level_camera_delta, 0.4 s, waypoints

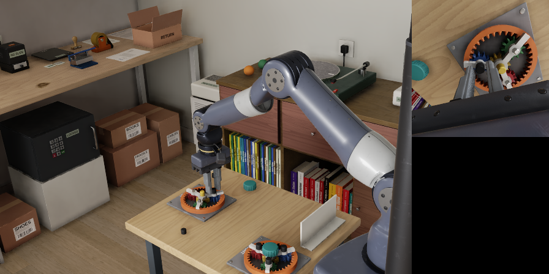R -33 823 1392, 0 100 -1, -79 0 -61, 22. Base. Camera 1670, -3 43 90, 100 7 0

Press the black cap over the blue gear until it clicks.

R501487500500500500500 B500500501
